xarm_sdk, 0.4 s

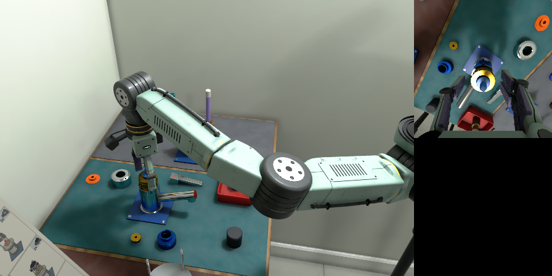R 826 173 949, 0 0 -100, 73 -68 0, 71. Camera 414 727 1583, 32 -73 -61, -92 -40 0
arm.set_servo_cartesian([826.3, 173.1, 948.7, 179.9, 0.2, 47.0])
arm.set_gripper_position(506)

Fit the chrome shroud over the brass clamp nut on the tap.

arm.set_servo_cartesian([842.7, 165.2, 1001.1, 179.2, -3.7, 45.3])
